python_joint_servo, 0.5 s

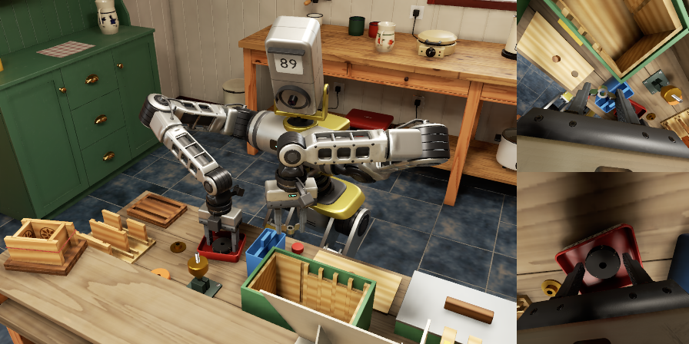R joints 115 20 -117 113 -74 66 -111, 359 -47 821, 0 0 -100, -25 97 0, 69. L joints 144 44 -122 109 -52 88 96, 376 194 1002, 0 0 -100, 68 -74 0, 44. Torso joints 276. Base. Camera 1100 675 1687, -67 -53 -52, -61 79 -2
right.servo_j([2.012, 0.351, -2.038, 1.977, -1.283, 1.146, -1.932])
right.gripper.move(0.069)
left.servo_j([2.518, 0.763, -2.133, 1.896, -0.912, 1.538, 1.671])
left.gripper.move(0.044)
torso.move(0.276)
base.move(0.000, 0.000, 0.000)

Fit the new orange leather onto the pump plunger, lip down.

right.servo_j([2.019, 0.392, -1.984, 1.701, -1.180, 1.306, -2.196])
right.gripper.move(0.076)
left.servo_j([2.519, 0.764, -2.133, 1.897, -0.912, 1.538, 1.671])
left.gripper.move(0.034)
